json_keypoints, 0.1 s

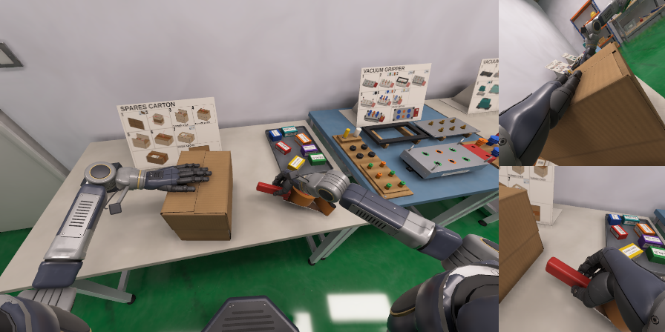R 501 -127 850, 1 51 -86, 100 -2 0, 16, tips 18 31 124, 21 62 126, 4 61 126, -12 59 122, -28 59 110. L 469 188 900, 10 -45 -89, -18 87 -46, 29, tips 55 -104 74, 27 -143 97, 4 -153 102, -18 -144 98, -40 -123 85. Base. Head -3 47. Camera 111 -4 1408, 68 -4 -73, -5 -100 0
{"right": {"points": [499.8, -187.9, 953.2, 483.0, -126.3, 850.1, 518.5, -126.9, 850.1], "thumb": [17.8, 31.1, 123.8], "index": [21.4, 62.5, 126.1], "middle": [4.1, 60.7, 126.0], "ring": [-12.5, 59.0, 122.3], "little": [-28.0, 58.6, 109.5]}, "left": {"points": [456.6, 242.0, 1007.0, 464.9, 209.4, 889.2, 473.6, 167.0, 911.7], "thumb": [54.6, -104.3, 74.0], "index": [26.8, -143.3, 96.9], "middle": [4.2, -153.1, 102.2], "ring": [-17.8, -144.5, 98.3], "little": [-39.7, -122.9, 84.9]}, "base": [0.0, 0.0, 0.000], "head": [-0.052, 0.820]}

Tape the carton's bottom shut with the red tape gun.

{"right": {"points": [500.5, -208.4, 975.6, 491.3, -131.1, 883.7, 511.8, -131.4, 883.7], "thumb": [18.4, 61.5, 111.0], "index": [20.4, 42.2, 118.2], "middle": [4.7, 50.5, 121.7], "ring": [-11.9, 53.1, 120.3], "little": [-27.0, 56.9, 108.5]}, "left": {"points": [457.9, 240.2, 1000.8, 465.4, 209.4, 882.6, 474.1, 167.8, 903.5], "thumb": [56.2, -103.1, 74.8], "index": [26.6, -141.2, 99.1], "middle": [3.0, -149.2, 106.3], "ring": [-17.8, -145.5, 94.8], "little": [-40.1, -122.6, 85.5]}, "base": [0.1, -0.1, 0.000]}
